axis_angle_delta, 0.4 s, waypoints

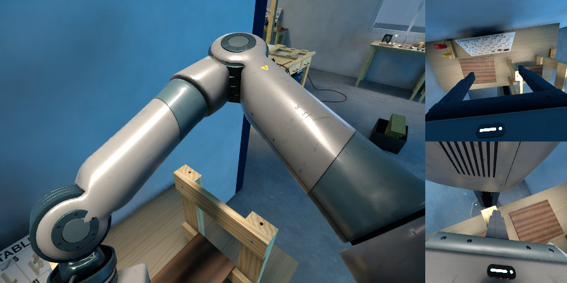R 181 88 486, -51 0 -86, 0 100 0, 0. L 469 399 724, 0 0 -100, 51 -86 0, 128. Base. Head -18 37. Camera 135 -25 924, 75 -24 -61, -31 -95 0

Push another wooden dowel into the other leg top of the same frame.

right position: 0.0 0.0 -0.2; rotation: -0.43 -0.90 0.02 0.7; gripper: 0.0
left position: 0.1 0.1 0.0; rotation: 0.06 1.00 0.07 0.1
base: 0.0 0.0 0.0
head: 0.1 0.1
